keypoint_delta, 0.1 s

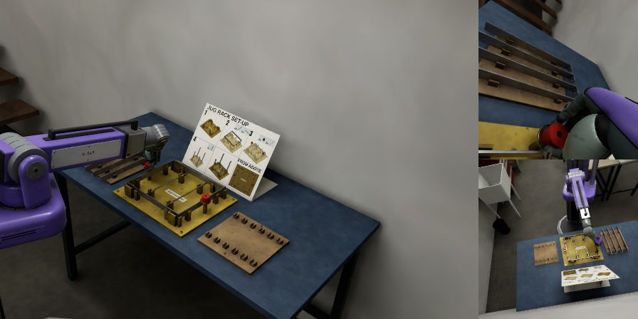R -292 1030 1660, 0 100 0, -37 0 93, 24, tips 15 29 122, 21 68 123, 3 66 123, -12 61 119, -27 63 108. Base. Camera 1105, 4 50 86, 100 -9 0

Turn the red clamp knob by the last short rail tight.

R499500501493500512508500486t504524490i499487497m501491497r500501500 B500500500
